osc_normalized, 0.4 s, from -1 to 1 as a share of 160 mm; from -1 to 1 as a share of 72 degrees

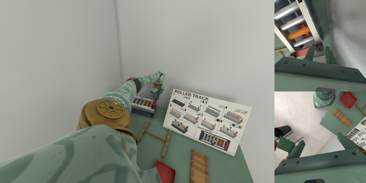R 379 -161 1319, 0 0 -100, 0 100 0, 110. L 457 658 922, 0 0 -100, 97 26 0, 33. Base. Head 72 32. Camera 91 85 1404, 27 81 -53, 95 -31 0

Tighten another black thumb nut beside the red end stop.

[0.000, 0.000, 0.000, 0.000, 0.000, 0.000, -1.00, -0.004, -0.002, -0.001, 0.000, -0.001, 0.621, 0.39, 0.000, 0.000, 0.000, 0.000, 0.000]
